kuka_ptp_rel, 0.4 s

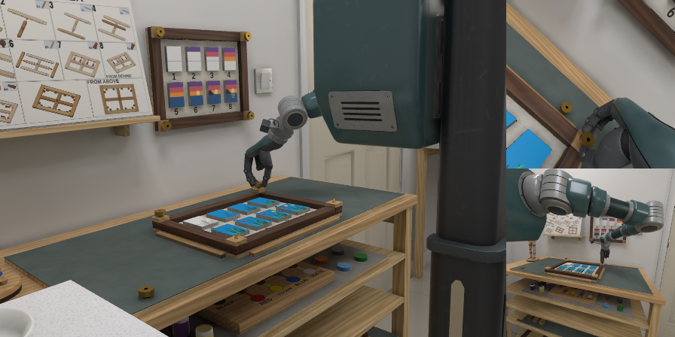R joints 77 64 -97 104 50 -45 51, 566 -244 68, 0 1 -100, 99 13 0, 18, tips 15 31 124, 25 63 126, 6 64 125, -10 43 56, -22 42 51. Torso joints 700. Base. Camera -318 698 357, 68 -71 -19, -73 -69 -4

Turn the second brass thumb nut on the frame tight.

PTP_REL {A1 -2.43, A2 -9.20, A3 3.64, A4 0.03, A5 -8.71, A6 -30.69, A7 40.93}
GRIP(3.0)
SET_index({index_x -0.2, index_y -0.9, index_z -0.5})
SET_middle({middle_x 0.1, middle_y -1.1, middle_z -1.0})
